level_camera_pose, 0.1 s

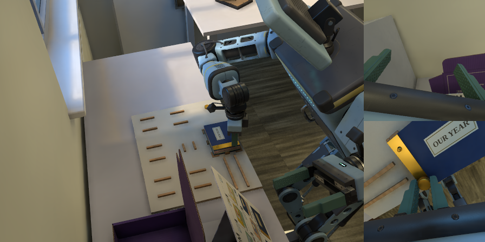R 113 1015 1022, 0 100 1, 14 -1 99, 21. L 161 608 458, -95 8 -30, -24 44 87, 110. Base. Camera 1855, -5 66 75, 100 8 0
R528754505500600501514499599021 L540652364405508470476544587110 B500500500

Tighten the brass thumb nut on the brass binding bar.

R528754505500600501559500580000 L540652364405509470476544587110
